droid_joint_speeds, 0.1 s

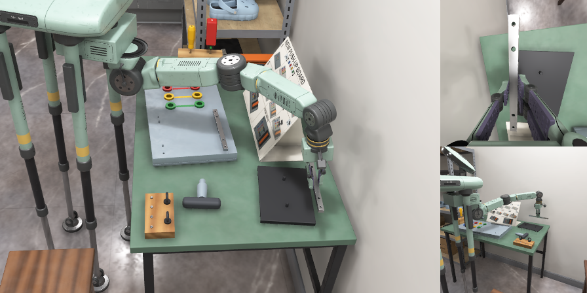R joints -3 104 92 48 85 94 33, 887 -233 138, 13 3 -99, -97 -21 -14, 16. Torso joints 606. Base. Camera 769 -1413 1197, -12 76 -64, 98 20 6

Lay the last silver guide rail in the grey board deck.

[0.01, 0.00, 0.00, -0.01, 0.00, 0.00, 0.00, 0.94, 0.000, -0.262, -0.044, -0.18]
